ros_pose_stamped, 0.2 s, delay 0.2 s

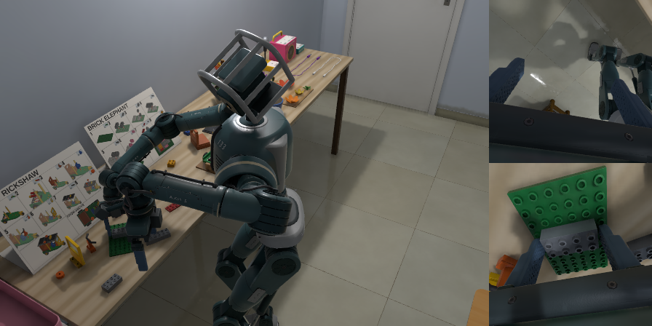R 523 2 29, -7 25 -97, -96 -27 0, 70. L 288 440 400, 0 0 -100, 0 -100 0, 110. Base. Camera 36 1194 1194, 1 -81 -59, -100 0 -2
right_pose: {position: {x: 0.5227, y: 0.0016, z: 0.0289}, orientation: {x: -0.789, y: 0.601, z: 0.103, w: 0.080}}
right_gripper: {position: 0.0696}
left_pose: {position: {x: 0.2878, y: 0.4399, z: 0.3999}, orientation: {x: 1.000, y: 0.000, z: 0.000, w: 0.000}}
left_gripper: {position: 0.1100}
base: {forward: 0.0000, left: 0.0000, turn_left: 0.000}

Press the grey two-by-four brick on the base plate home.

right_pose: {position: {x: 0.5226, y: 0.0012, z: 0.0498}, orientation: {x: -0.789, y: 0.600, z: 0.103, w: 0.079}}
left_pose: {position: {x: 0.2878, y: 0.4399, z: 0.3997}, orientation: {x: 1.000, y: 0.000, z: 0.000, w: 0.000}}
base: {forward: -0.0001, left: 0.0000, turn_left: 0.000}
